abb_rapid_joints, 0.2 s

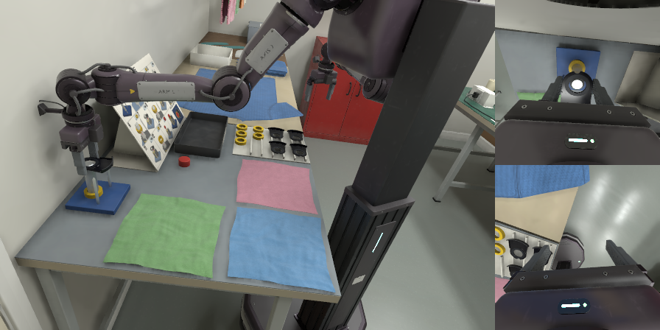R joints 14 -9 17 87 -57 -105 41, 494 -213 148, 0 0 -100, 0 -100 0, 110. L joints 11 27 68 61 20 -90 -28, 225 725 119, 0 0 -100, 89 -46 0, 57. Torso joints 900. Base. Camera -538 678 606, 73 -41 -55, -42 -90 12
T_ROB_R: MoveAbsJ [14.4,-8.8,17.2,86.8,-56.8,-104.8,41.1], vmax, fine, tool0;
T_ROB_R: g_MoveTo 110.0;
T_ROB_L: MoveAbsJ [10.9,27.3,68.0,61.0,19.8,-90.0,-27.7], vmax, fine, tool0;
T_ROB_L: g_MoveTo 57.0;
Set_torso [900.1];
Set_base [0.0,0.0,0.0];

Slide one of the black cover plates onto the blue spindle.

T_ROB_L: MoveAbsJ [12.0,27.5,67.7,58.5,24.3,-87.7,-32.0], vmax, fine, tool0;
T_ROB_L: g_MoveTo 47.0;
Set_base [0.0,-0.2,0.0];
